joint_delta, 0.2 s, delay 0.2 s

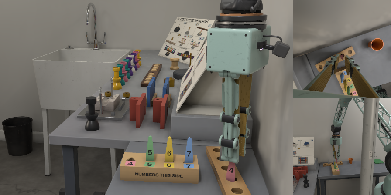R joints -22 42 103 -1 33 -130, 754 289 90, 3 0 -100, -45 -89 -1, 26. Torso joints 164. Camera 664 -353 375, -13 95 -28, 99 14 1

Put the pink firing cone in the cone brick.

R500526507499466502500
